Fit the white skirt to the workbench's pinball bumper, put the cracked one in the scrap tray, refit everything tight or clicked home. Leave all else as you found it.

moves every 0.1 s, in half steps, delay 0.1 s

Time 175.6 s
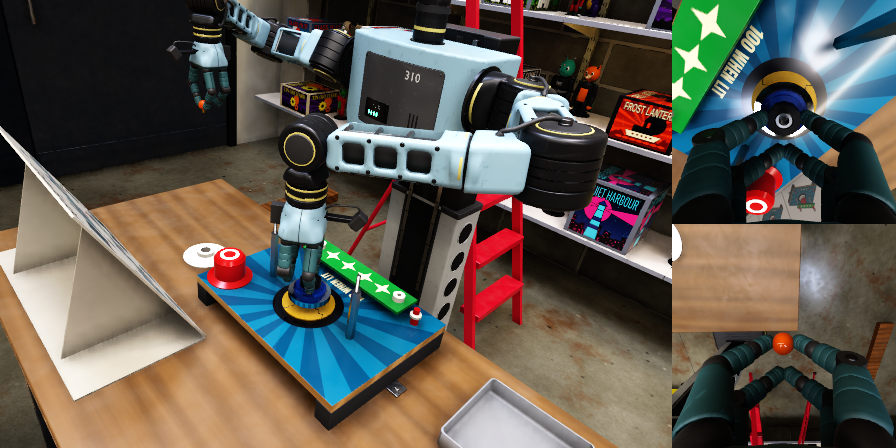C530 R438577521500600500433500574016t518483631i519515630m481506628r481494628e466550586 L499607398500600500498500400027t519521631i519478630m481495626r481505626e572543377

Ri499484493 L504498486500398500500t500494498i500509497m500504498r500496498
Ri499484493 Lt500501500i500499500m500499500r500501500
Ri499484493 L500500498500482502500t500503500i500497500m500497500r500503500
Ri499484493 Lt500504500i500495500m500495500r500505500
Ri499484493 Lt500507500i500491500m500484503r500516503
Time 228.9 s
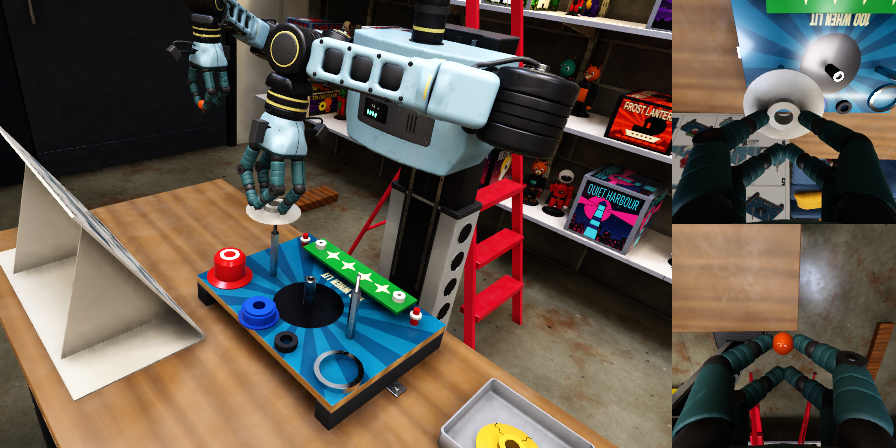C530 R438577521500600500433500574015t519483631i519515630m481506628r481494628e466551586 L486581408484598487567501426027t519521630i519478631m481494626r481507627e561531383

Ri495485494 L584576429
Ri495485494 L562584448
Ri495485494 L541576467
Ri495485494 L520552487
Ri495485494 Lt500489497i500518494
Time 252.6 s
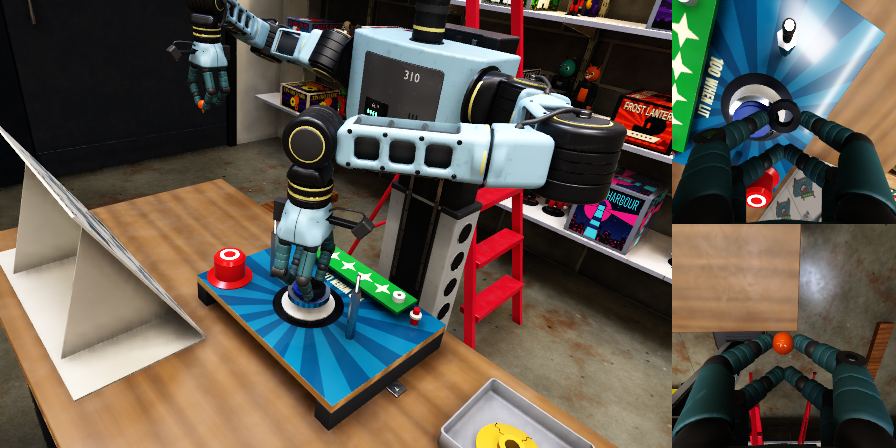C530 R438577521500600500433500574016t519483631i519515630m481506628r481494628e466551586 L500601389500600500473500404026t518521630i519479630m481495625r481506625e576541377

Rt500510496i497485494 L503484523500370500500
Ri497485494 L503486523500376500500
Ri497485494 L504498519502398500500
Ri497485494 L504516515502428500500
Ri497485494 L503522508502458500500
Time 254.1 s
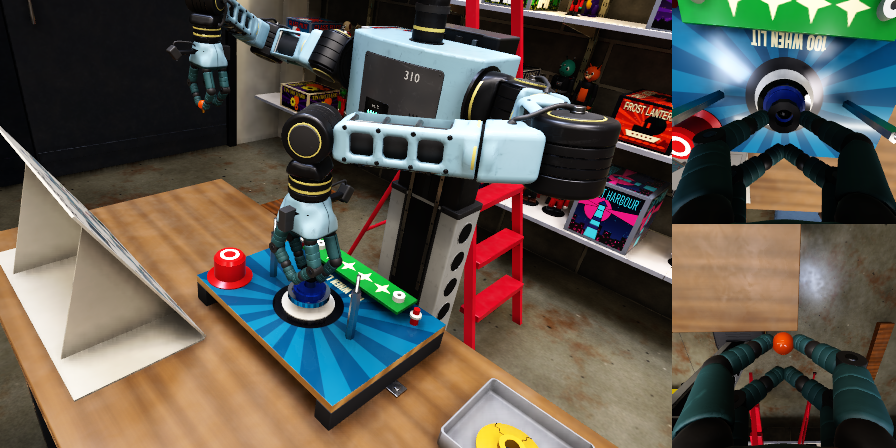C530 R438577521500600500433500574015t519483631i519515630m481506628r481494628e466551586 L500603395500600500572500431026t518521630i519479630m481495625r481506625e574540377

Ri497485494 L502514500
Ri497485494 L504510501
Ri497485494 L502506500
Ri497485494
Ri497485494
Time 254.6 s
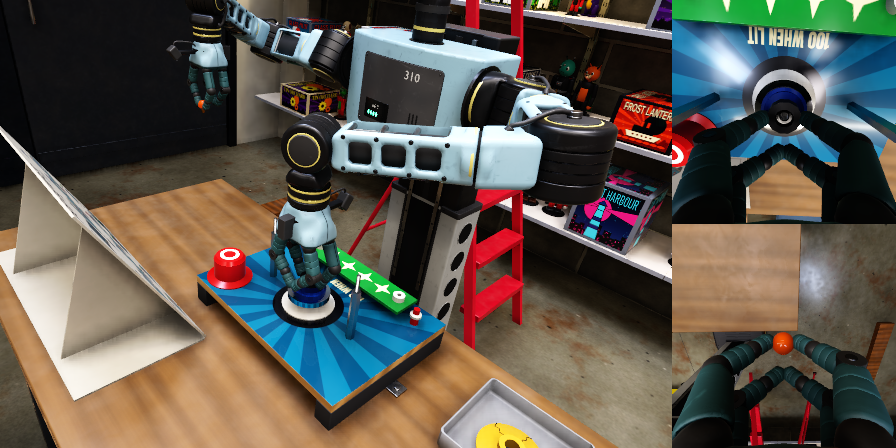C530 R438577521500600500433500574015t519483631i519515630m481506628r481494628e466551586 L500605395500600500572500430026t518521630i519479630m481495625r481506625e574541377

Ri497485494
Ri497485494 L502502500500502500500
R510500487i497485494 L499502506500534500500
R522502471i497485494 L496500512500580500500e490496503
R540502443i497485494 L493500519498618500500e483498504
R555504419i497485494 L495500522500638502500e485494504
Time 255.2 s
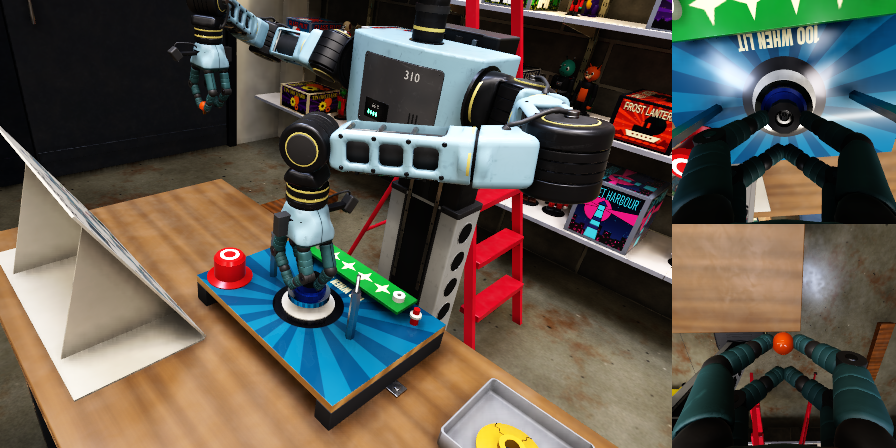C530 R440577518500600500433500574015t519483631i519515630m481506628r481494628e465550585 L499605396500600501551500414026t518521630i519479630m481495625r481506625e573541377

R568506400t500511496i497483493m500491496r500509496 L501500524500642502500e490500503
R575508391t500514495i497479491m500488494r500512494 L505500523500644500500
R578508389t500516494i497476489m500485492r500515492 L511500522500642500500
R578508387t500518492i498473486m500482489r500518489 L513500520500642500500
R578506387t500520491i498470483m500480487r500520487 L518500517500642500500
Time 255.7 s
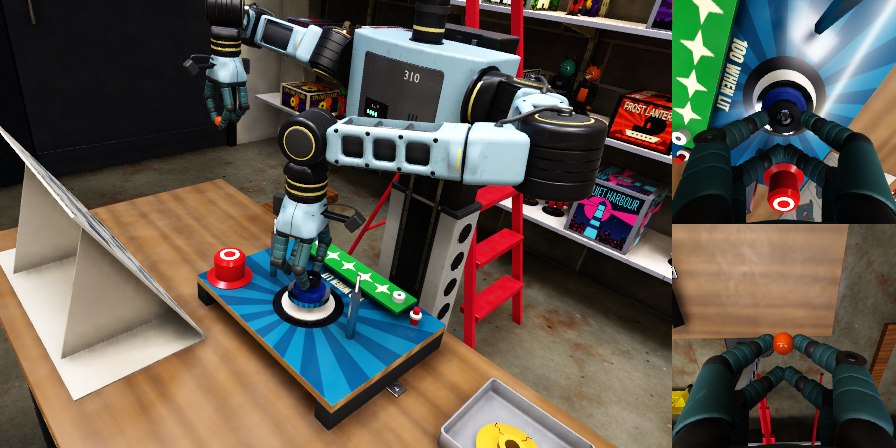C530 R454579497499600501433499574015t519484631i519515630m481505628r481495628e453540573 L499605400500600500451500413026t518521630i519479630m481495625r481506625e571541378

R578506385t500521490i498469482m500478486r500522486 L522500515500642500500
R578506385i498469482e461446372 L523500509500642500500e517498496
R578508387i498469482e474450365 L525500505502642500500e519498496
R578508387i498469482e486456363 L526500500502642500500e519498495
R576508389i498468482e496466364 L525500495502642500500e523502495
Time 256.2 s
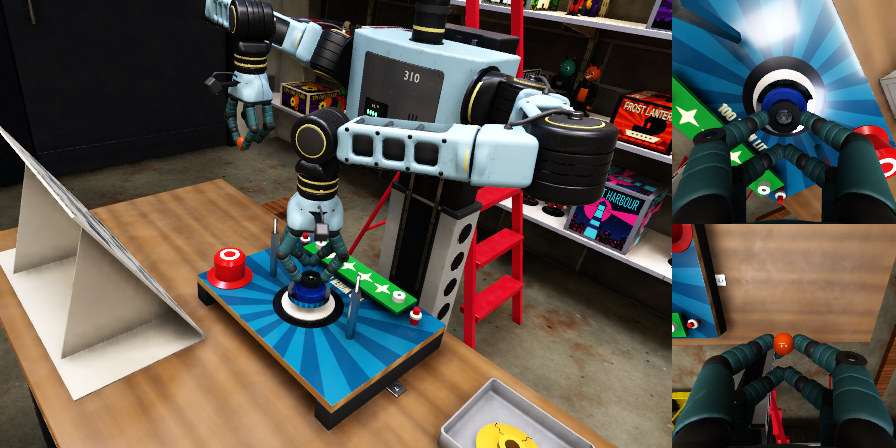C530 R469580473500600502433499574014t519485630i519515630m481505628r481495628e443528546 L503605403500600500400500499026t518521630i519479630m481495625r481506625e574541377

R566506404i498468482 L523500491500642500500e525502495
R553504424i498468482 L520500487500642500500e521502497
R535502452i498468482 L516500484500642500500
Ri498468482 L513500482500642500500
Rt499520491i498469482m500479487r500521487 L509500479500642500500
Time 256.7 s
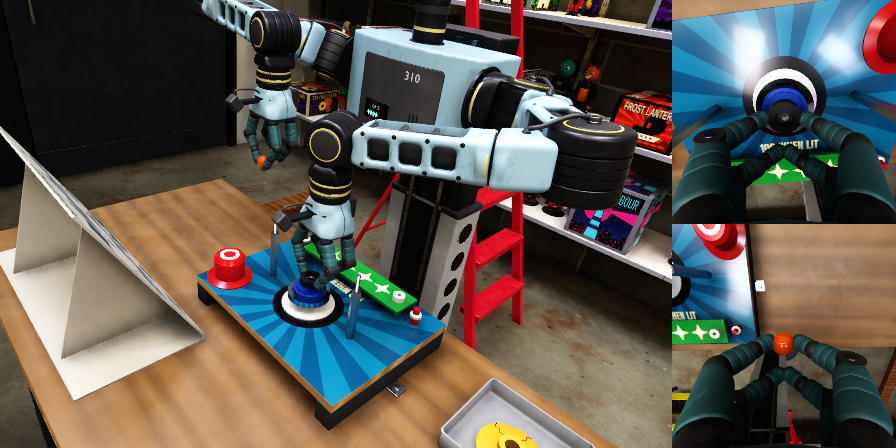C530 R481582456500600501433499574014t519485630i519515630m481505628r481495628e444523523 L507606400500600500450500587026t518521630i519479630m481495625r481506625e579542376

Rt499514495i498477489m500487493r500513493 L503500478500644500500
Rt500508497i498485493m500494497r500506497 L499500480500644500500e500502500
Ri498485493 L495500479500644500500e494498501
Rt500509497i498485494m500494497 L490500483500642500500e492498501
R502500502i498485494 L486500486500640500500t500480493i500531485m500513493r500487493e490500501
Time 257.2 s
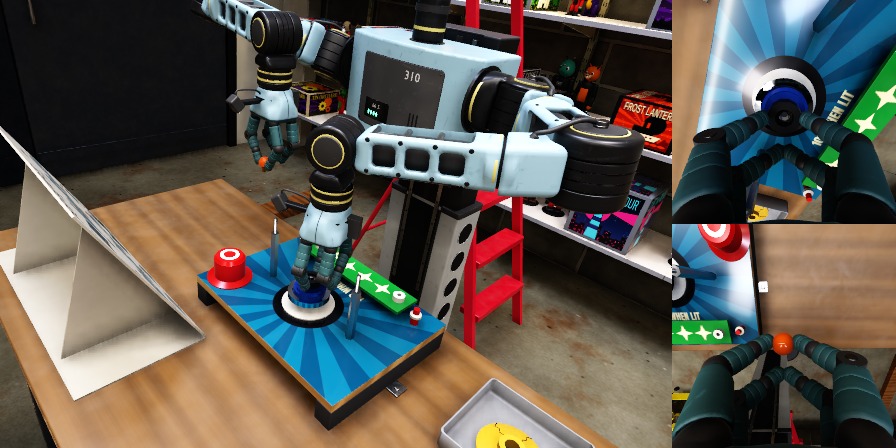C530 R481582455500600500433500574015t519483631i519515630m481506628r481494628e444523522 L507606395500600500551500586026t518521630i519479630m481495625r481506625e581543376

Ri498485494 L489500490500608500500t500491497i500515495m500506497r500494497
Ri498485494 L495500495500564500500t500501500i500499500m500499500r500501500
Ri498485494 Lt500503500i500497500m500498500r500502500
Ri498485494 Lt500504500i500496500m500496500r500504500
Ri498485494 Lt500508500i500493500m500486503r500514503
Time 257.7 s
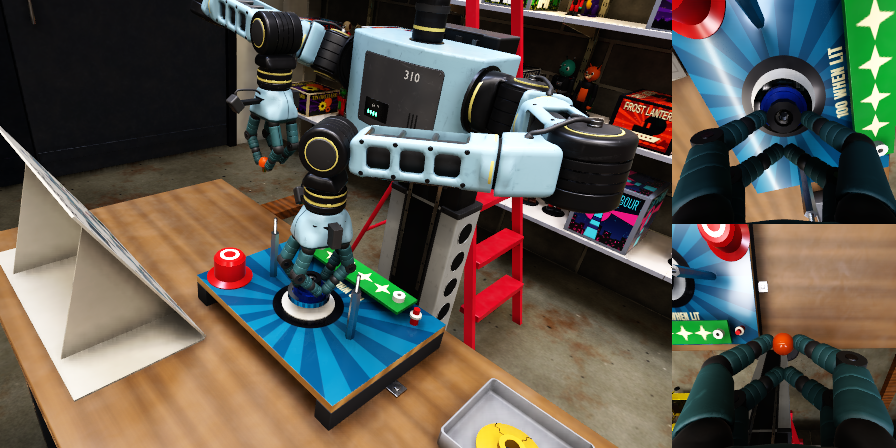C530 R481582455500600500433500574015t519483631i519515630m481506628r481494628e444523522 L506606394500600501590500543032t518524631i519476631m481493626r481508626e580543376

Ri498485494 Lt500505500i500493500m500483504r500517504
Ri498485494 L505498507500466500500i500497500m500484504r500516504
Ri498485494 L511498512500420500500m500489503r500511503
Ri498485494 L514498516500380500500m500493502
Ri498485494 L516498518498364500500r500504501
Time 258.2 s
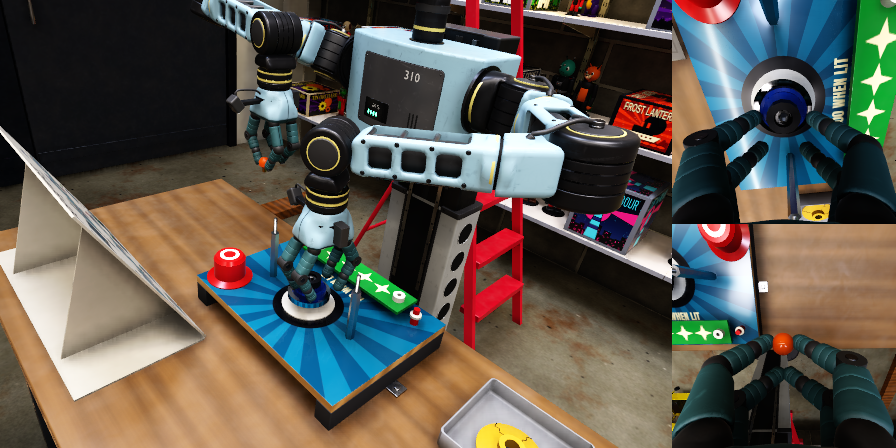C530 R481582455500600500433500574015t519483631i519515630m481506628r481494628e444523522 L506606395500600501576499565043t518529631i519470631m481474630r481526630e580543376

Ri498485494 L511498522498358500500e502492500
Ri498485494 L507498523500358500500
Ri498485494 L501498524500358500500m500499500
Ri498485494 L497500524500358500500
Ri498485494 L493500523500358500500
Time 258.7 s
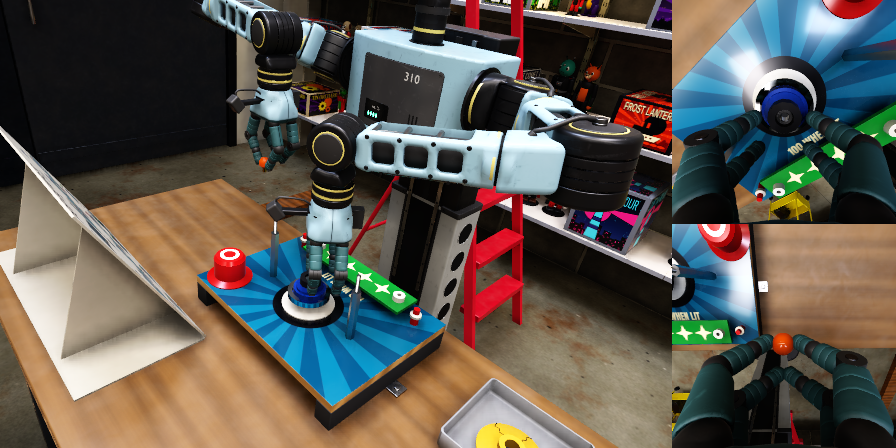C530 R481582455500600500433500574015t519483631i519515630m481506628r481494628e444523522 L508606399500600500482500598043t518529631i519471631m481472631r481529631e581542376

Ri498485494 L489500521500358500500
Ri498485494 L485498518500358500500e477496503
Ri498485494 L482498514500358500500e473496504
Ri498485494 L481500509500356500500e475492505
Ri498485494 L479500505500356500500
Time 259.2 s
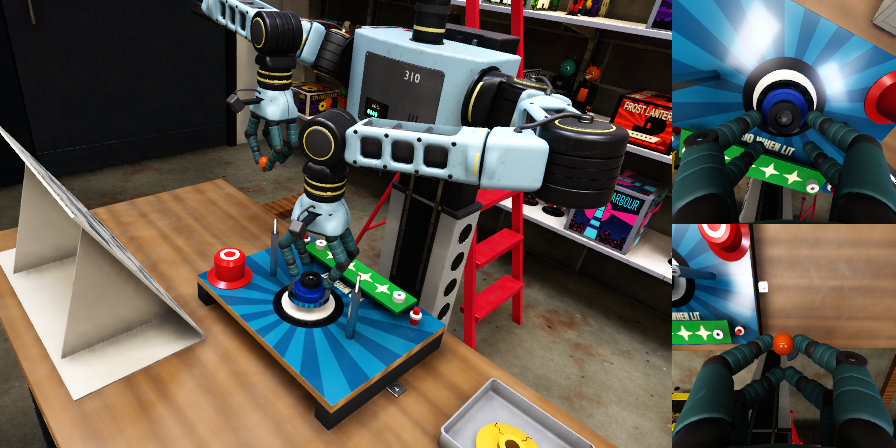C530 R481582455500600500433500574015t519483631i519515630m481506628r481494628e444523522 L505606402500600500406500533043t518529631i519471631m481471631r481529631e577542376

Ri498485494 L480500499500358500500
Ri498485494 L480498495498358500500
Ri498485494 L483498492498358500500
Ri498485494 L484498488498358500500
Ri498485494 L488498484500358502500
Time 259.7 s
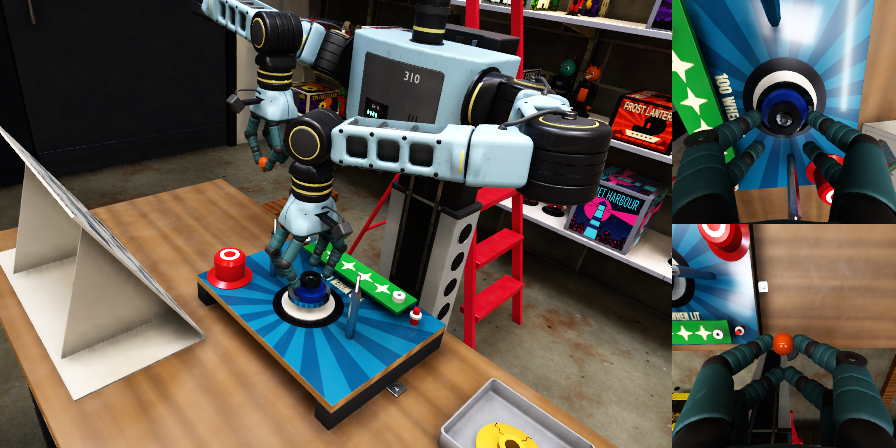C530 R481582455500600500433500574015t519483631i519515630m481506628r481494628e444523522 L500606401501600500425500434043t518529631i519471631m481471631r481529631e573542377

Ri498485494 L491500481500358502500e496494501
Ri498485494 L497500479500358500500
Ri498485494 L501498478500358500500
Ri498485494 L507498479500358500500
Ri498485494 L511498481500360500500t500498500i500502500m500503500r500498500
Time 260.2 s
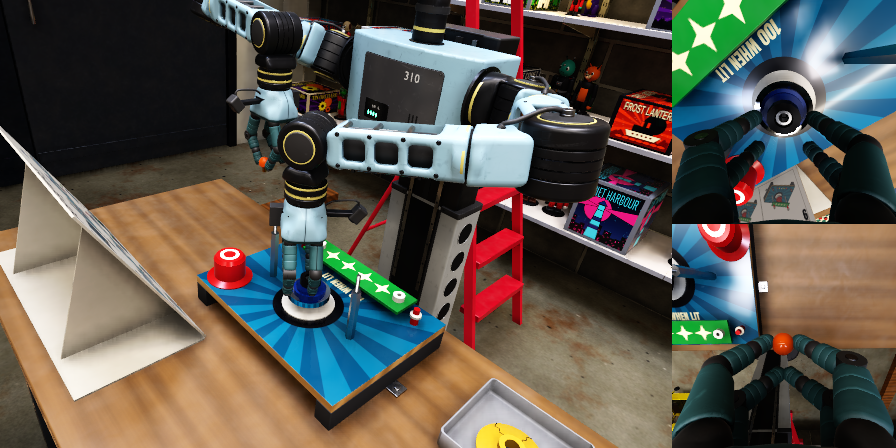C530 R481582455500600500433500574015t519483631i519515630m481506628r481494628e444523522 L499606397500600500521500402043t518529631i519471631m481471631r481529631e572541377

Ri498485494 L510500487500390500500t500489500i500511500m500512500r500488500
Ri498485494 L507500493500436500500i500511500m500512500
Ri498485494 Lm500504499r500492500
Ri498485494 Lt500495498i500510497m500509497r500492497
Ri498485494 Lt500487495i500523491m500520491r500482492
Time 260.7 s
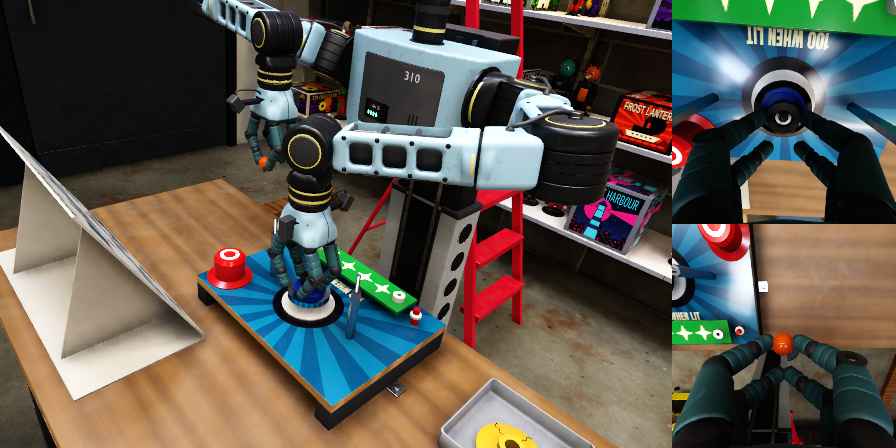C530 R481582455500600500433500574015t519483631i519515630m481506628r481494628e444523522 L500606395500600500572500431030t518522631i519476632m481481631r481518631e574541377

Ri498485494 Lt500480491i500533484m500529485r500473485
Ri498485494 L502498502m500522488r500479489
Ri498485494 Lt500477491i500535483m500517491r500483491
Ri498485494
Ri498485494
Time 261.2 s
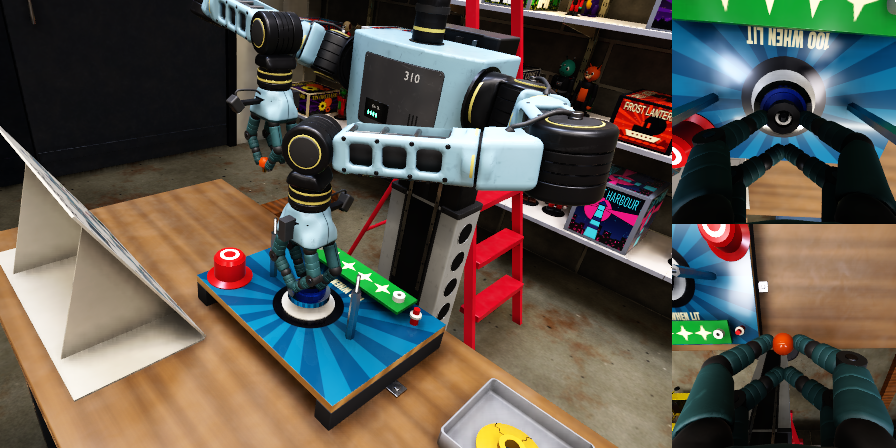C530 R481582455500600500433500574015t519483631i519515630m481506628r481494628e444523522 L500606395500600500572500431027t518521630i519478631m481495625r481506626e574541377

R501500504i498485494 L499496504
Ri498485494
Ri498485494
R499498504i498485494
Ri498485494
Ri498485494
Ri498485494 L499496506500514500500
R502500502i498485494 L496496512500556500500
Ri498485494 L494496517500600500500
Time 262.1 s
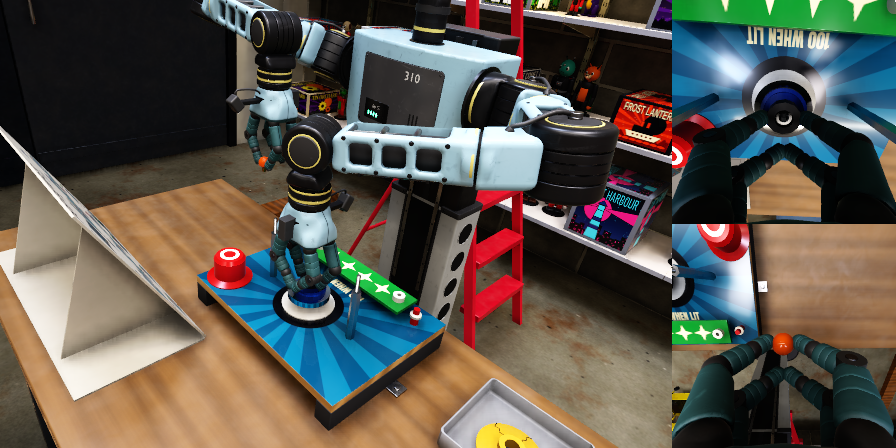C530 R481582455500600500433500574015t519483631i519515630m481506628r481494628e444523522 L500606395500600500571500429027t518521630i519478631m481495626r481506626e574541377

Ri498485494 L493496523498630500500e483498504
Ri498485494 L496496526498640500500e485494504
Ri498485494 L500496526500642500500
Ri498485494 L505498525500642500500
Ri498485494 L511498524500642500500
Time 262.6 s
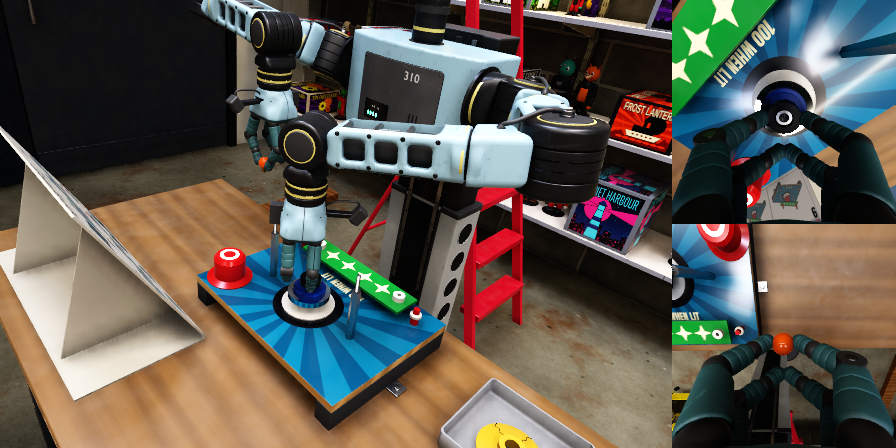C530 R481582455500600500433500574015t519483631i519515630m481506628r481494628e444523522 L499606398500600500492500400027t518522630i519478631m481495626r481506626e572541377

Ri498485494 L515496522500642500500
Ri498485494 L518496519500642500500
Ri498485494 L520498515500642498500e510498497
Ri498485494 L523498511498642500500e512496498
Ri498485494 L525496505498642500500e519494496
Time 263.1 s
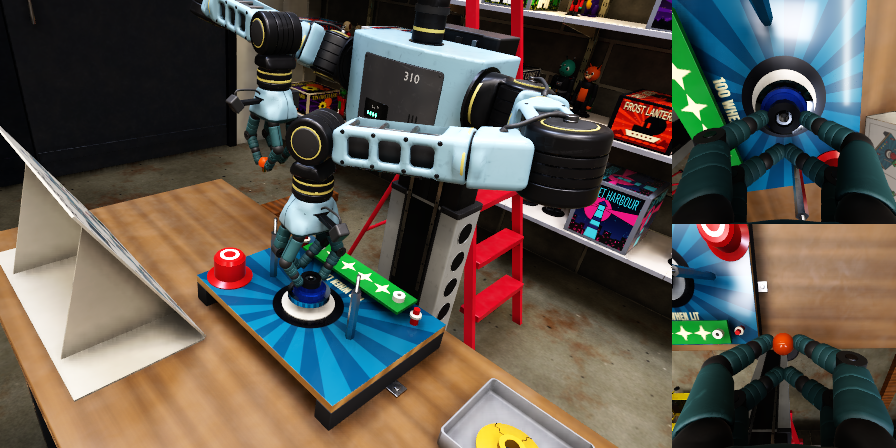C530 R481582455500600500433500574015t519483631i519515630m481506628r481494628e444523522 L501606402500600500409500458027t518521630i519478631m481495626r481506626e573542377

Ri498485494 L524496501500642500500
Ri498485494 L523496495500642500500
Ri498485494 L521496491500642500500
Ri498485494 L520496487500642500500
Ri498485494 L516498484500644500500
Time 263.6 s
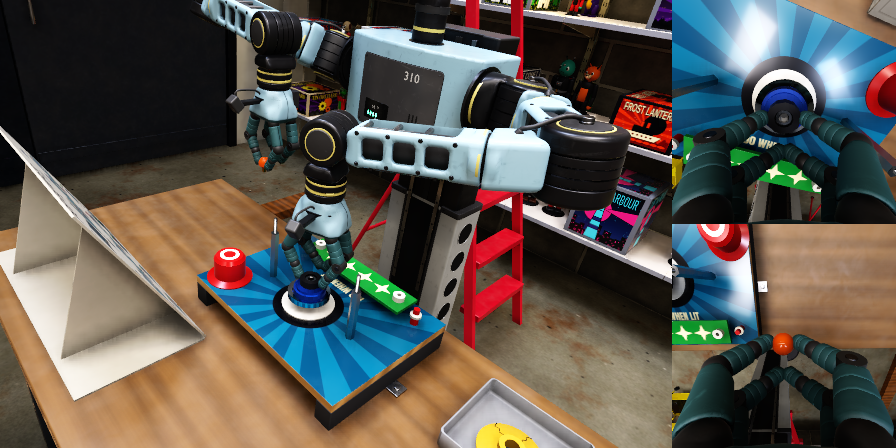C530 R481582455500600500433500574015t519483631i519515630m481506628r481494628e444523522 L506606402500600500419500558027t519521630i519478631m481495626r481506626e578542376

Ri498485494 L511498481500644500500e514500498
Ri498485494 L507496481500644500500e508496499
Ri498485494 L501496480500642502500e502498500
Ri498485494 L497496479500642502500e502496500
Ri498485494 L493496481500642502500
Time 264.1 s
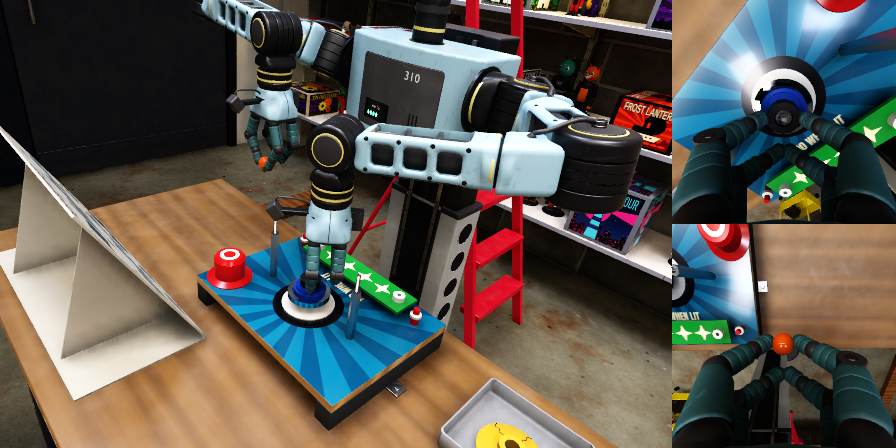C530 R481582455500600500433500574015t519483631i519515630m481506628r481494628e444523522 L508606398500600501511499599027t519521630i519478631m481495626r481506626e581542376

Ri498485494 L488496484500642500500
Ri498485494 L485496488500628500500t500485495i500524491m500511494r500489494
Ri498485494 L491496493500586500500t500497499i500506499m500503499r500497499
Ri498485494 L496496499500542502500t500502500i500498500m500498500r500502500
Ri498485494 Lt500503500i500497500m500497500r500503500
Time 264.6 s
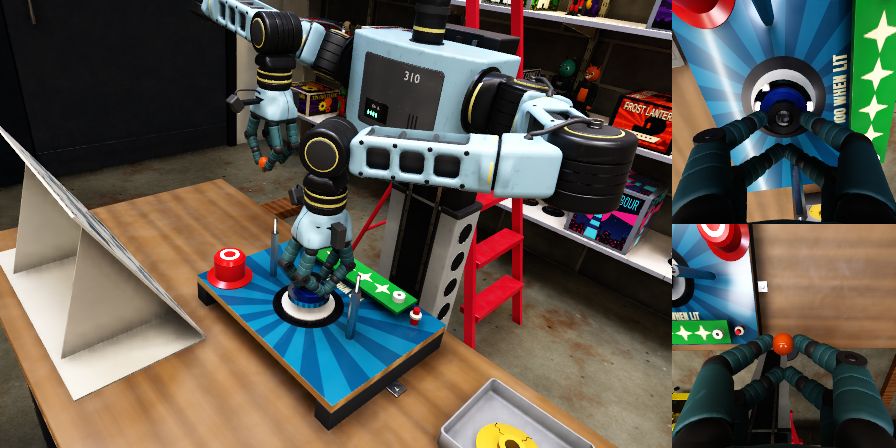C530 R481582455500600500433500574015t519483631i519515630m481506628r481494628e444523522 L506606394501600501588499548029t519522631i519477631m481495626r481506626e580543376

Ri498485494 Lt500506500i500494499m500491501r500509501
Ri498485494 Lt500509500i500493499m500483503r500516503
Ri498485494 L502500502500486500500t500504501i500495500m500482504r500516504
Ri498485494 L507500507500444500500t500501500i500499500m500486503r500513503
Ri498485494 L515500512500400500500m500491502r500508502
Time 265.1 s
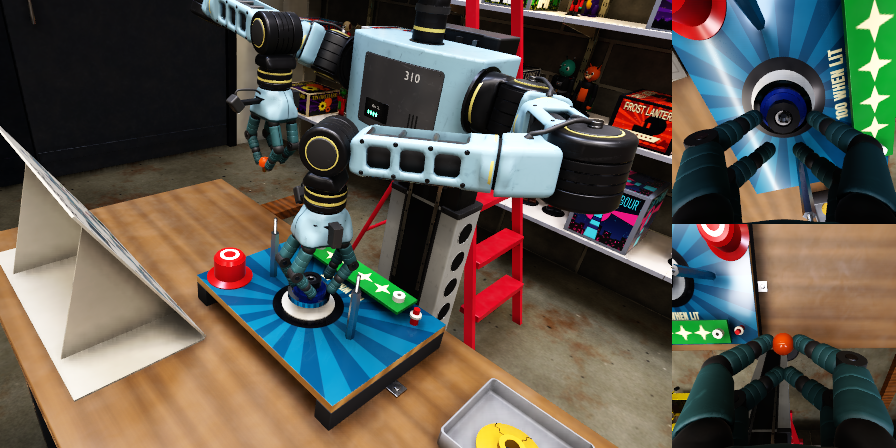C530 R481582456500600500433500574015t519483631i519515630m481506628r481494628e444523522 L505606394500600501589500545045t519531631i519470631m481480629r481520629e580543376

Ri498485494 L516498516500370500500t500499500r500505501e508498499
Ri498485494 L515498520500360500500e504492501
Ri498485494 L509498521500358500500r500502500
Ri498485494 L505500525500358500500
Ri498485494 L499498524500358500500m500499500
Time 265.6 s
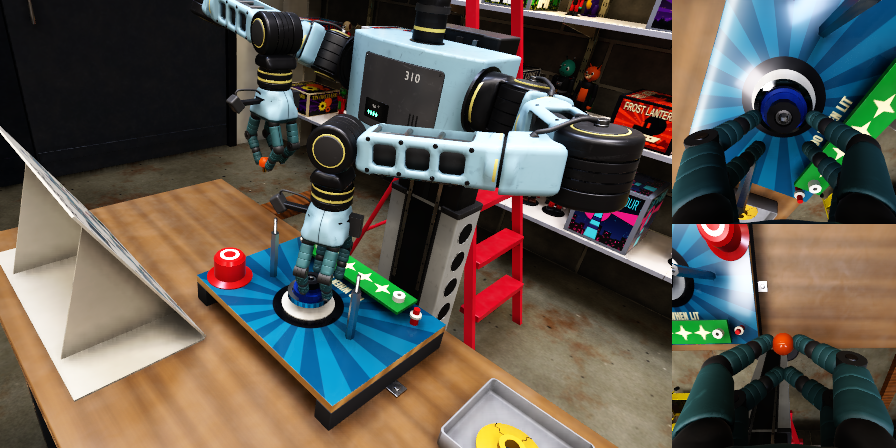C530 R481582456500600500433500574015t519483631i519515630m481506628r481494628e444523522 L508606397500600500523500597043t519529631i519470631m481472631r481528631e581542376

Ri498485494 L495498524500358500500
Ri498485494 L491498523500358500500
Ri498485494 L487500520500358500500e477494503
Ri498485494 L484500516500358500500
Ri498485494 L480500511500358500500
